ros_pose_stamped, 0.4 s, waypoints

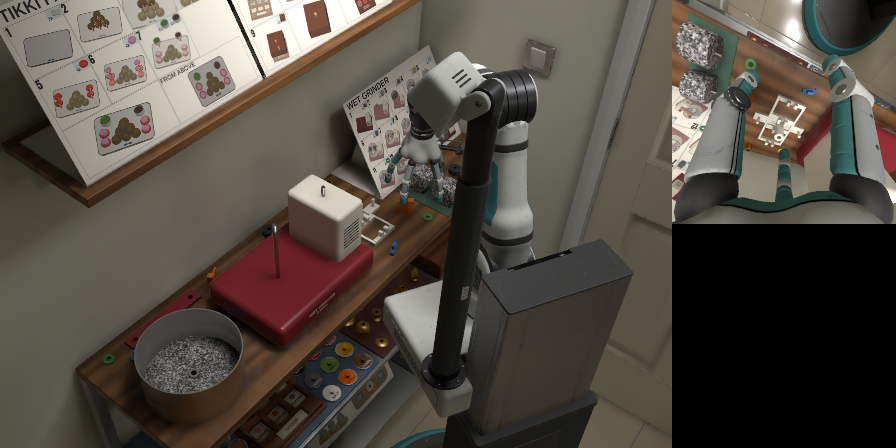R 507 -40 1044, 0 0 -100, 0 100 0, 126, tips 0 -59 156, 73 -23 152, 45 62 152, -45 62 152, -73 -22 152. Base. Camera -821 722 2286, 68 -28 -68, -37 -93 0
pose: {position: {x: 0.5072, y: -0.0402, z: 1.0438}, orientation: {x: 0.000, y: -1.000, z: 0.001, w: 0.001}}
gripper: {position: 0.1256}
thumb: {thumb_x: 0.0000, thumb_y: -0.0586, thumb_z: 0.1560}
index: {index_x: 0.0734, index_y: -0.0226, index_z: 0.1519}
middle: {middle_x: 0.0451, middle_y: 0.0624, middle_z: 0.1519}
ring: {ring_x: -0.0446, ring_y: 0.0624, ring_z: 0.1520}
little: {little_x: -0.0735, little_y: -0.0220, little_z: 0.1520}
base: {forward: 0.0000, left: 0.0000, turn_left: 0.000}

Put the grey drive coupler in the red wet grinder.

pose: {position: {x: 0.5073, y: -0.0404, z: 1.0438}, orientation: {x: 0.000, y: -1.000, z: 0.000, w: 0.001}}
gripper: {position: 0.0395}
thumb: {thumb_x: 0.0000, thumb_y: 0.0246, thumb_z: 0.1304}
index: {index_x: 0.0295, index_y: -0.0047, index_z: 0.1562}
middle: {middle_x: 0.0160, middle_y: 0.0235, middle_z: 0.1560}
ring: {ring_x: -0.0144, ring_y: 0.0246, ring_z: 0.1560}
little: {little_x: -0.0301, little_y: -0.0030, little_z: 0.1560}
base: {forward: 0.0000, left: -0.0001, turn_left: 0.000}
